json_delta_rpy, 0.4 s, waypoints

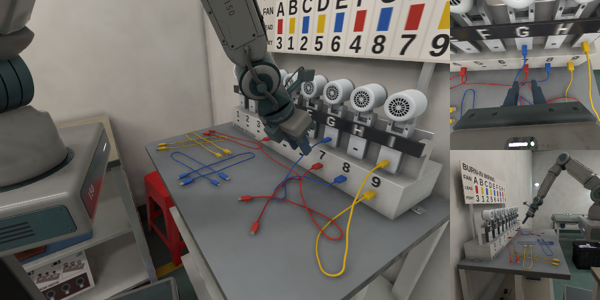R 619 -65 918, 56 12 -82, 21 -98 0, 26. Camera 310 -468 1173, 26 85 -46, 94 -32 -7

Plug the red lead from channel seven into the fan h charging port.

{"arm": {"position": {"x": -38.2, "y": 2.6, "z": 5.6}, "rotation": {"roll": -0.3, "pitch": 0.3, "yaw": 29.9}, "grip": 0.20}}
